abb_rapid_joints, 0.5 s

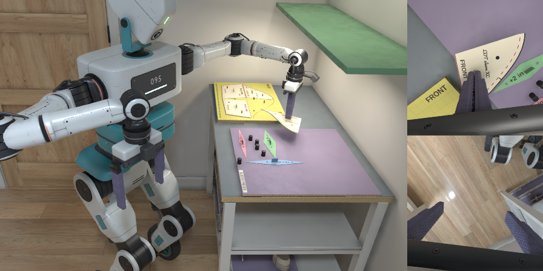R joints 108 66 -91 126 -76 98 -120, 349 -269 167, 0 0 -100, 0 100 0, 128. L joints 91 87 -90 89 -90 91 12, 387 562 88, 0 0 -100, 18 -98 0, 1. Torso joints 294. Base. Camera 941 -781 795, -52 69 -51, 79 62 3
T_ROB_R: MoveAbsJ [107.5,66.5,-91.5,126.0,-75.6,97.6,-119.5], vmax, fine, tool0;
T_ROB_R: g_MoveTo 128.0;
T_ROB_L: MoveAbsJ [91.3,87.0,-89.9,88.6,-90.1,91.5,11.7], vmax, fine, tool0;
T_ROB_L: g_MoveTo 1.3;
Set_torso [293.9];
Set_base [0.0,0.0,0.0];

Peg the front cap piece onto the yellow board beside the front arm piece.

T_ROB_L: MoveAbsJ [90.2,95.0,-88.7,92.7,-90.1,91.4,29.4], vmax, fine, tool0;
T_ROB_L: g_MoveTo 0.3;
Set_base [0.0,-0.1,0.0];
